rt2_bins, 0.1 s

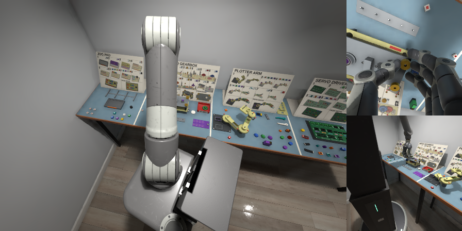R 306 -467 116, 3 2 -100, 84 55 3, 20, tips 0 -20 175, 30 15 176, 0 23 178, -30 14 177. Base. Head -64 56. Camera -29 92 873, 25 -50 -83, -90 -44 0

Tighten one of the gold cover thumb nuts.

0 128 128 128 128 128 87 246 128 128 128 128 128 128 128 128 128 128 128 128 128 128 128 128 128
